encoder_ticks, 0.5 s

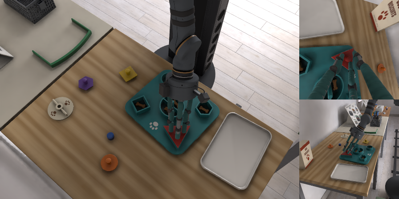R joints 35 -92 68 87 65 -17 53, 553 343 65, 47 32 -83, 68 46 56, 34. Torso joints 850. Camera 894 525 996, -35 -31 -88, -63 78 -2
2452,1003,2818,3040,2784,1860,2652,34,850

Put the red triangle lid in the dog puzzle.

2468,990,2722,3133,2817,1852,2648,34,850
